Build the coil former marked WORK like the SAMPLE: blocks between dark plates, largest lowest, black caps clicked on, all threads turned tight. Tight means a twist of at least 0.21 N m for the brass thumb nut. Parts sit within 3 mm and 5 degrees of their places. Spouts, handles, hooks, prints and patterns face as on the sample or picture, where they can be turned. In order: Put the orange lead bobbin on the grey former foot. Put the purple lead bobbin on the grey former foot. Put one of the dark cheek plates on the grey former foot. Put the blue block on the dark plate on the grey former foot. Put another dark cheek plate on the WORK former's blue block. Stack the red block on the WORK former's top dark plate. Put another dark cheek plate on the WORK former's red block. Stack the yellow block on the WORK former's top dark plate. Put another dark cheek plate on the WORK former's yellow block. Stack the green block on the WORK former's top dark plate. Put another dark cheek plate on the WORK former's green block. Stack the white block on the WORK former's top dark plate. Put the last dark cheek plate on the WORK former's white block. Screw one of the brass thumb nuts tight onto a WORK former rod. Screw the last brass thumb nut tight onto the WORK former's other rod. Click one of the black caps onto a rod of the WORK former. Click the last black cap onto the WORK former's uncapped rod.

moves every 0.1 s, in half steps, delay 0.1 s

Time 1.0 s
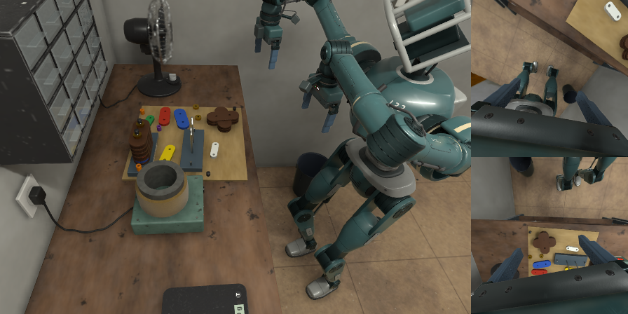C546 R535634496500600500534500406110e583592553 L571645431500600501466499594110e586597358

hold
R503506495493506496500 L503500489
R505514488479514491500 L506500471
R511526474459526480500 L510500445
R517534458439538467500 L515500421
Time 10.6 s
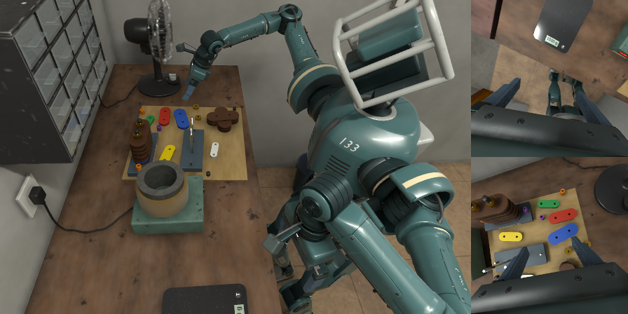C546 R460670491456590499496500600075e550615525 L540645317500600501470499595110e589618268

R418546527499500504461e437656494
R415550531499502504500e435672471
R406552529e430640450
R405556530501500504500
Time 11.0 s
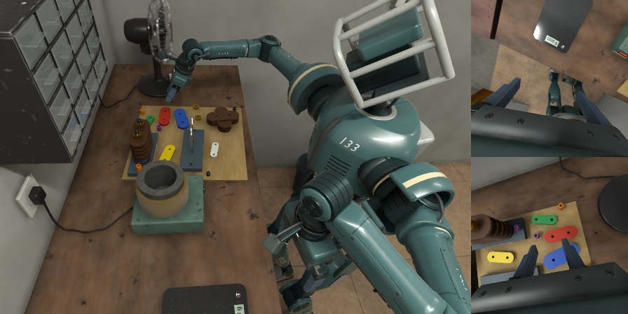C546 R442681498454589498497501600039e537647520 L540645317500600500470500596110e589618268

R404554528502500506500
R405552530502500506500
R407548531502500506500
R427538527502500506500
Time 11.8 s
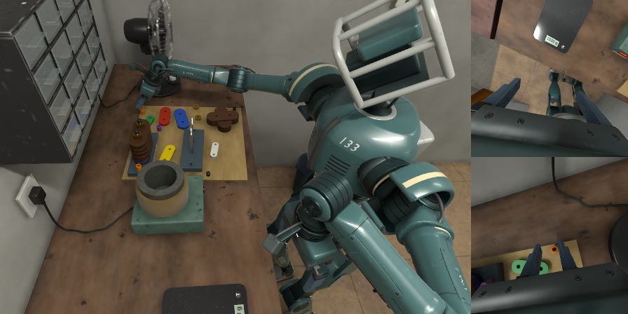C546 R414699507451587498496500600031e515656499 L540645317500600500470500595110e589618268

hold
R499500503
hold
hold
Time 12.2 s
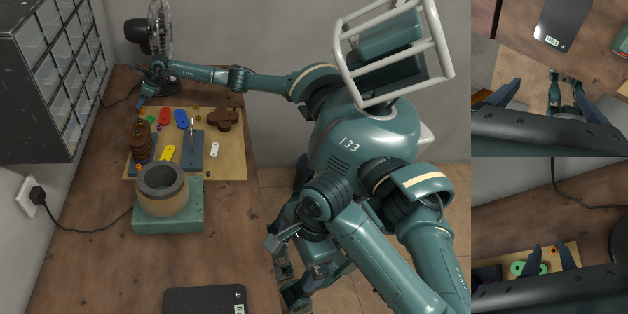C546 R413699508450587498497500600031e515656499 L540645317500600500470500595110e589618268

hold
R505508503
R508518506
R506528506
R503530503
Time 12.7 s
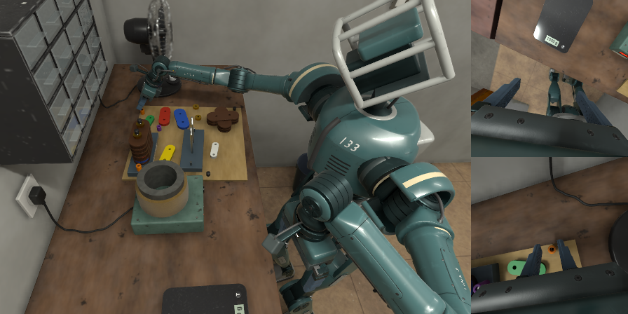C546 R415702508450587498497500600031e516658500 L540645317500600500470500595110e589618268

R501530502
R500524500
hold
R500504500
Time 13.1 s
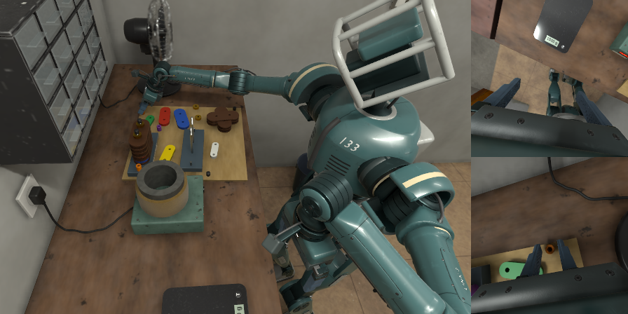C546 R415707508450587498496500600031e516659499 L540645317500600500470500595110e589618268

hold
R500500500500500500468
hold
hold
R501500502
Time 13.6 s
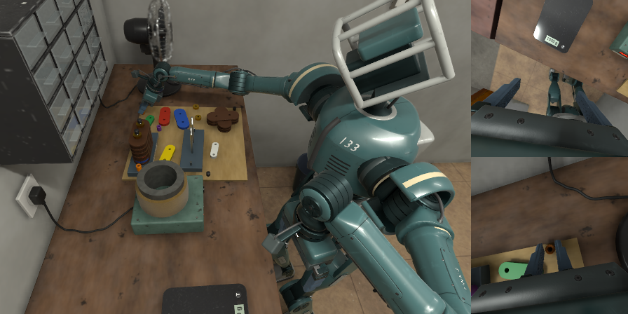C546 R415707508450587498497500600017e516659499 L540645317500600500470500595110e589618268

hold
hold
hold
hold
R505486496
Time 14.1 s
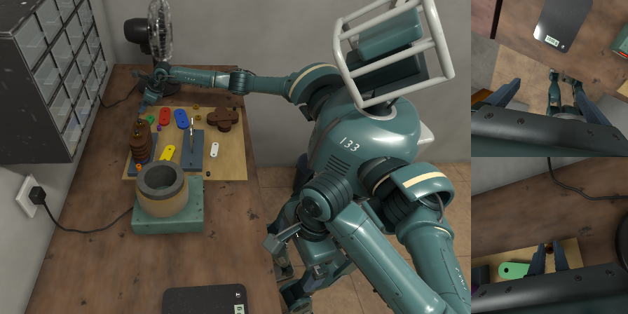C546 R415707509450587498497500600016e516659499 L540645317500600500470500595110e589618268

R515470493
R540460482500496500500
R567456467500492500500
R583458459500488500500
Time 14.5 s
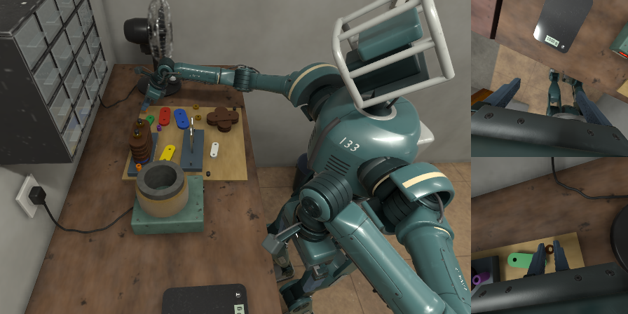C546 R423699505450586498494499600016e525658508 L540645317500600501470500595110e589618268

R589460457497488499500
R590464455497488499500e571450561
R588468455499490498500e567424555
R581476460499490498500e554374547
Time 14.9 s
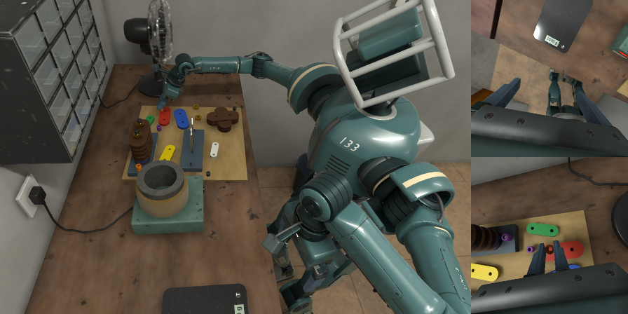C546 R441691496450586494486499599016e540647522 L540645317500600501470500595110e589618268

R573484461499490498500e537338528
R571490461499490498500e529336505
R580500462497492499500
R590512459497490499500
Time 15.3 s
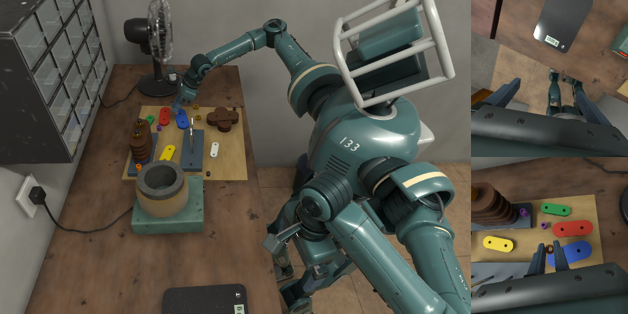C546 R457689487451587490479500598016e548615524 L540645317500600500470500595110e589618268

R590522459500490500500
R580530462500490500500
R557528470
R534520482499496498500
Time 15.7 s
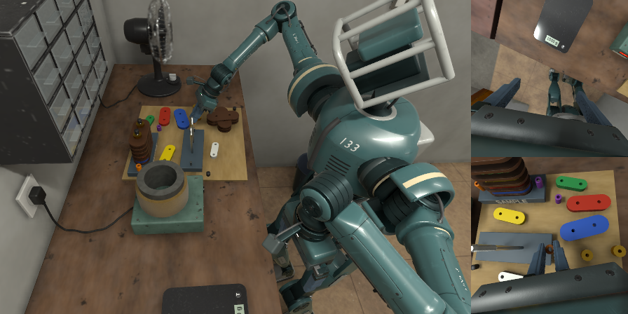C546 R474694479451586486472500596016e552605523 L540645317500600500470500595110e589618268

R516512492
R504504499500498500500
R500500500
hold
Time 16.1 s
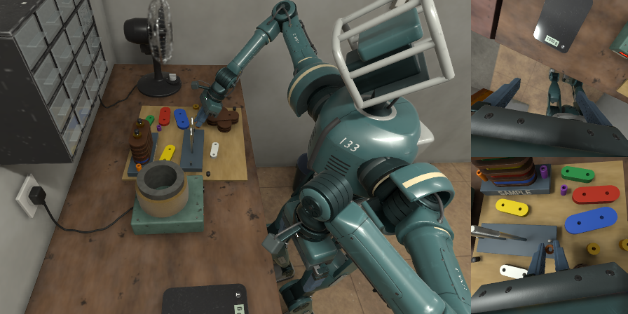C546 R476695478452587485471500596016e553605523 L540645317500600500470500595110e589618268

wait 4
R488502496
R476506491
R478512492
R488514496
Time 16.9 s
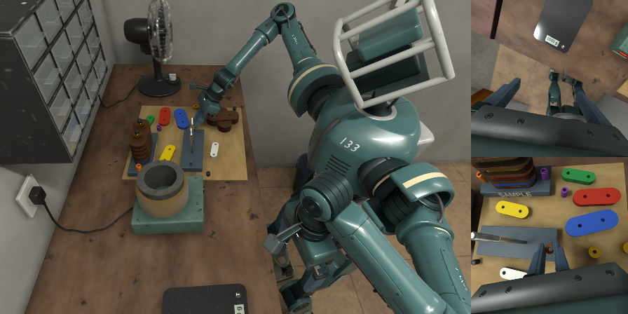C546 R473696477452587485471500596016e550609524 L540645317500600500470500595110e589618268

R495520497
R497524499
hold
hold
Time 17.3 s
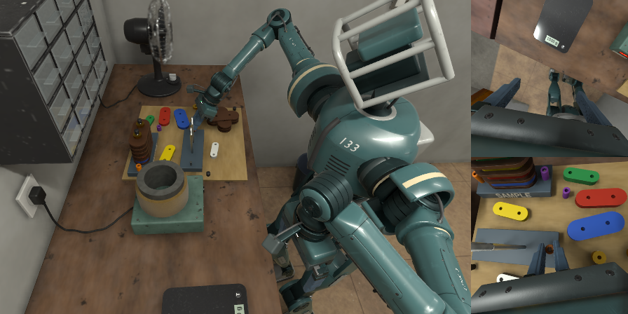C546 R472699476452587485471500596016e549613524 L540645317500600500470500595110e589618268

hold
hold
R500506500
R500512500
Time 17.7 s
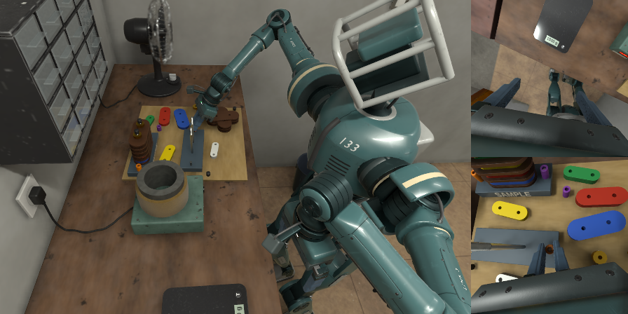C546 R472700476452587485471500596016e549613524 L540645317500600500470500595110e589618268

R500516500
R500514500500500500514
hold
hold
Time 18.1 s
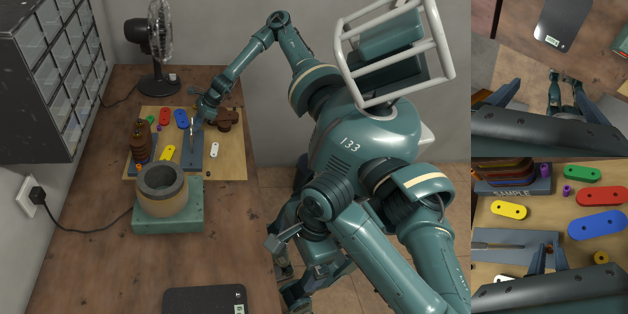C546 R472702476452587485471500596025e549615525 L540645317500600501470499595110e589618268

R498502501
hold
hold
hold
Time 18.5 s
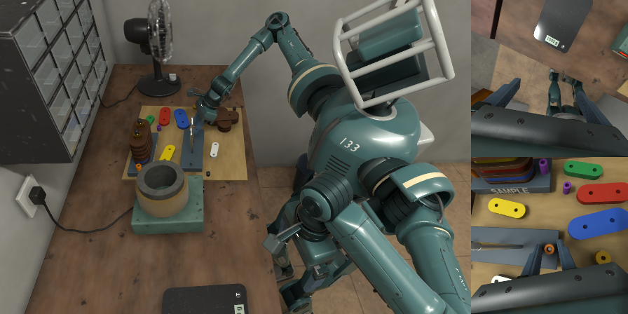C546 R472702476452587485471500596030e548615525 L540645317500600500470500595110e589618268

R500480500
R500462500
R500462500503498497500
R498470501506492492500
R486470503508486487500
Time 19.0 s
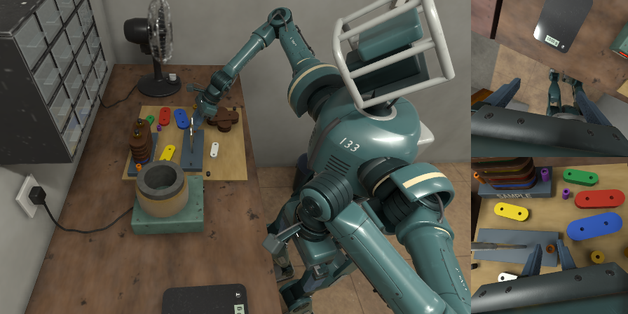C546 R472696476454588486470499595030e550610524 L540645317500600500470499595110e589618268

R478470503509480482500e480516498
R475480502509480484500
R473492501507484489500e477570506
R472498505507488489500e480620509
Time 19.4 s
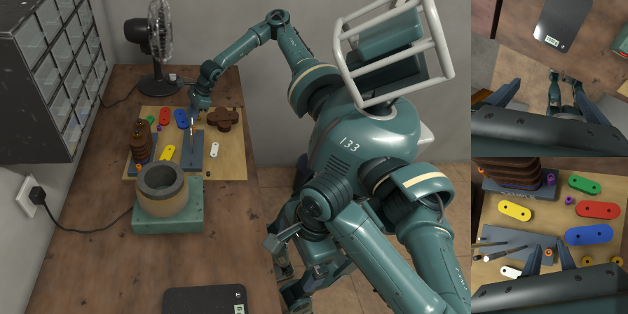C546 R466691477466593487456497590030e545618524 L540645317500600501470499595110e589618268

R472500510507490489500e480666498 Le500500500
R464504512507488489500e463676470
R446506501510482486500e432652441
R439514501511480484500e418592431
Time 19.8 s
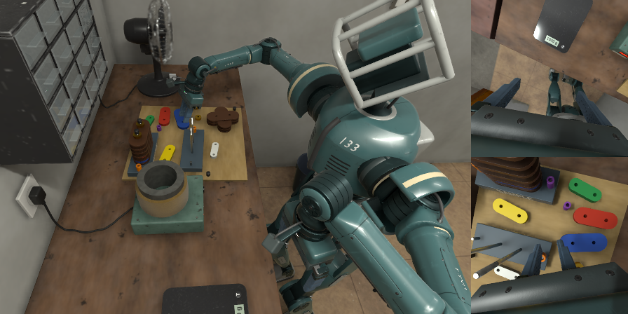C546 R460691479475596488449497586030e537652519 L540645318500600500470500596110e589618268

R430516507513478483500e416540431
R428518512514476480500
R426522512514476480500
R434522512513480483500
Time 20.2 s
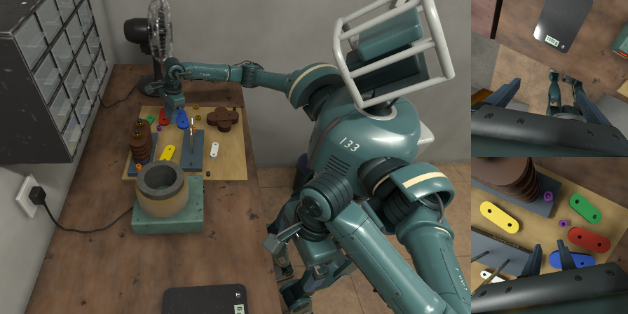C546 R444697481494600495433500575030e519657503 L540645317500600500470500595110e589618268

R451516510511484490500
R469508508509490495500
R483504506504496499500
hold
